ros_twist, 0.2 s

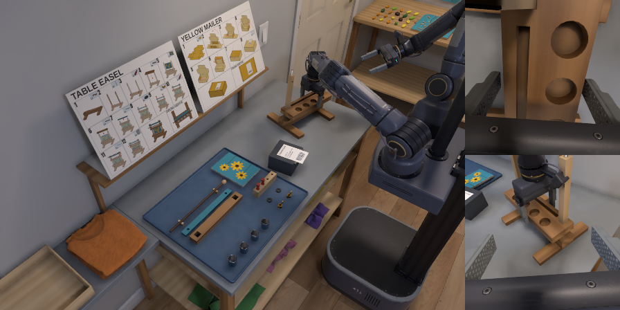R 393 -250 286, 67 60 -43, 67 -75 0, 110. L 564 -77 106, 0 0 -100, -98 22 0, 94. Base. Camera -71 1332 1159, 45 -57 -69, -78 -62 0

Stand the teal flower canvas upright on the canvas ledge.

right_twist: {linear: {x: 0.000, y: 0.000, z: 0.000}, angular: {x: 0.00, y: 0.00, z: 0.00}}
right_gripper: {position: 0.110}
left_twist: {linear: {x: 0.001, y: 0.002, z: 0.094}, angular: {x: 0.00, y: 0.00, z: 0.00}}
left_gripper: {position: 0.094}
cmd_vel: {linear: {x: 0.000, y: 0.000}, angular: {z: 0.00}}
